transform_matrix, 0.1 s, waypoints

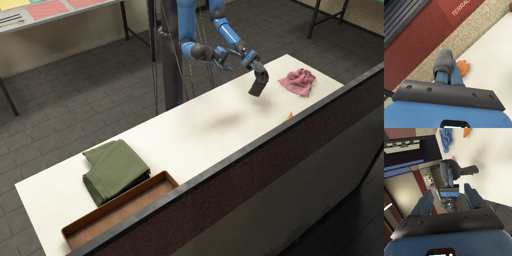R 382 -336 346, 64 61 -47, -34 -32 -88, 75. L 502 -235 264, 68 -73 -6, -50 -40 -77, 8. Base. Camera 699 -1733 1246, -26 67 -69, 93 36 0
right matrix: 0.685 -0.342 0.644 0.382 -0.729 -0.320 0.605 -0.336 -0.001 -0.884 -0.468 0.346; gripper: 0.075
left matrix: -0.534 -0.502 0.681 0.502 -0.553 -0.401 -0.730 -0.235 0.640 -0.766 -0.064 0.264; gripper: 0.008
base: 0.000 0.000 0.000

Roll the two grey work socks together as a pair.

right matrix: 0.684 -0.346 0.642 0.382 -0.729 -0.327 0.602 -0.336 0.002 -0.880 -0.475 0.346
left matrix: -0.738 -0.058 0.672 0.504 -0.669 0.194 -0.718 -0.243 -0.089 -0.979 -0.182 0.204; gripper: 0.000
